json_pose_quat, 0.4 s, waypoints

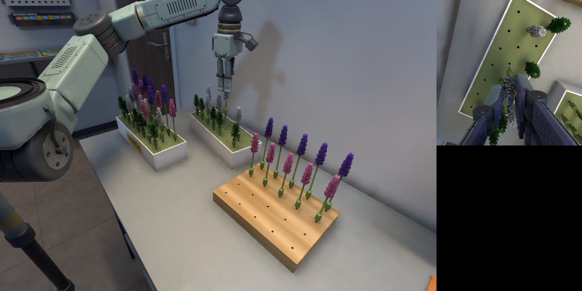R 737 71 228, 0 0 -100, -93 -36 0, 14. Base. Camera 297 -447 461, 51 64 -56, 79 -61 2
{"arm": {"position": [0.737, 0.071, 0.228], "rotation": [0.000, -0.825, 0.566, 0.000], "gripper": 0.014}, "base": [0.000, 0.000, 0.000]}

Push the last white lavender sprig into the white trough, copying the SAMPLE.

{"arm": {"position": [0.738, 0.070, 0.203], "rotation": [0.000, -0.825, 0.565, 0.000], "gripper": 0.011}}
